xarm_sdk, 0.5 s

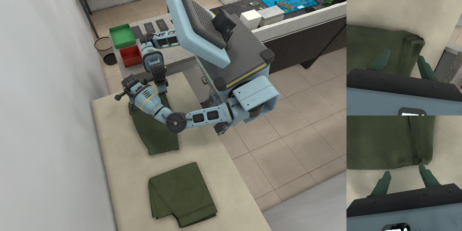R 357 -111 132, 0 7 -100, 0 -100 -7, 70. L 534 -127 131, 11 -14 -98, -2 -99 14, 68. Base. Camera 498 526 1041, -15 -46 -88, -93 36 -3
right.set_servo_cartesian([356.6, -110.6, 132.5, -176.2, 0.1, -0.2])
right.set_gripper_position(537)
left.set_servo_cartesian([534.2, -126.6, 131.1, 171.8, -6.6, -0.4])
left.set_gripper_position(527)
base.move(0.0, 0.0, 0.0)

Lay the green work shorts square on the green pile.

right.set_servo_cartesian([355.4, -50.4, 119.0, -179.3, 0.2, -0.3])
left.set_servo_cartesian([532.7, -72.7, 118.5, 178.0, -5.9, -0.5])
left.set_gripper_position(550)
base.move(0.1, 0.1, 0.0)
